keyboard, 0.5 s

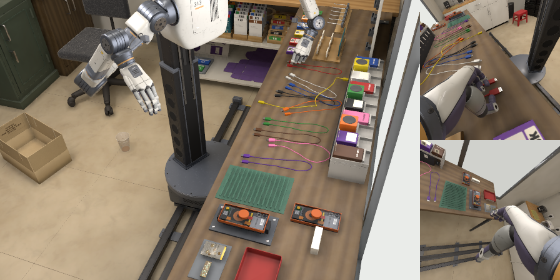R -269 865 1187, 0 100 0, 67 0 -75, 96, tips 15 -12 123, 21 106 124, 4 106 125, -13 107 122, -28 104 102. L 352 1226 1964, -31 94 14, 39 -1 92, 13, tips 18 -27 107, 17 -66 108, 7 -43 74, -10 -40 66, -22 -39 60. Base. Camera 1237, -4 66 75, 100 6 0

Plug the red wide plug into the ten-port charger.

L> a1 f8 w4
